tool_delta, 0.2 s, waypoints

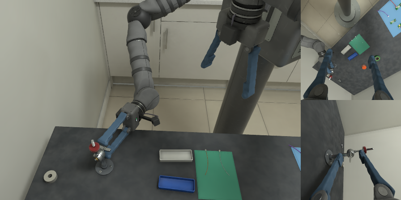R -137 637 413, -49 0 -87, 0 -100 0, 56. L 192 392 462, 0 100 0, 57 0 -82, 124. Camera 1522, 0 72 70, 100 0 0

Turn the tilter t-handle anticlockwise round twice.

R500499500501500543500
